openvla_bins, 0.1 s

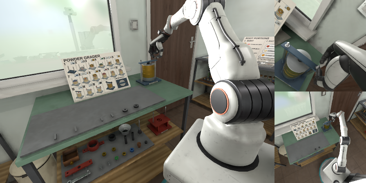R 154 -280 1047, 3 89 45, -61 -34 72, 9, tips 24 45 155, 25 88 157, 9 63 102, -14 57 93, -30 55 83. Base. Camera 392, -6 -90 -43

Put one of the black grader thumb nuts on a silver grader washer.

130 124 124 128 128 128 14 128 128 128 128 128 128 128 128 129 128 128 128 127 129 128 128 128 128
